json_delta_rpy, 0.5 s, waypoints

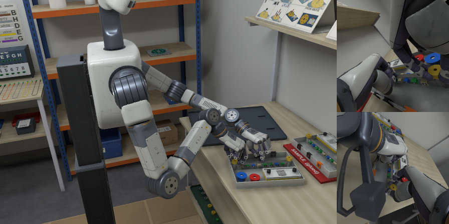R 469 -145 49, 0 0 -100, 86 -52 0, 11, tips 19 34 123, 23 57 124, 6 64 125, -10 43 56, -22 42 51. L 581 -172 45, 19 -49 -85, -31 80 -52, 0, tips 21 -44 81, 17 -47 124, 6 -43 75, -10 -40 66, -22 -38 60. Base. Camera -8 -1138 814, 19 88 -44, 97 -23 -6

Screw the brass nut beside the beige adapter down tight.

{"right": {"position": {"x": -1.7, "y": -3.2, "z": -0.9}, "rotation": {"roll": -0.1, "pitch": 0.7, "yaw": 2.0}, "grip": 0.32, "thumb": {"thumb_x": -2.2, "thumb_y": -10.6, "thumb_z": 1.0}, "index": {"index_x": 0.8, "index_y": 13.3, "index_z": 0.5}, "middle": {"middle_x": 0.0, "middle_y": 7.5, "middle_z": 0.3}, "ring": {"ring_x": 0.0, "ring_y": -1.0, "ring_z": 4.0}, "little": {"little_x": 0.0, "little_y": -1.0, "little_z": 4.0}}, "left": {"position": {"x": -0.8, "y": 1.9, "z": -13.0}, "rotation": {"roll": 1.0, "pitch": 0.4, "yaw": -0.1}, "thumb": {"thumb_x": 0.0, "thumb_y": 0.0, "thumb_z": 0.1}, "index": {"index_x": 3.1, "index_y": 12.7, "index_z": -6.2}, "middle": {"middle_x": 0.0, "middle_y": 0.0, "middle_z": -0.1}, "ring": {"ring_x": 0.4, "ring_y": 0.0, "ring_z": 0.3}, "little": {"little_x": 0.3, "little_y": 0.0, "little_z": 0.6}}}
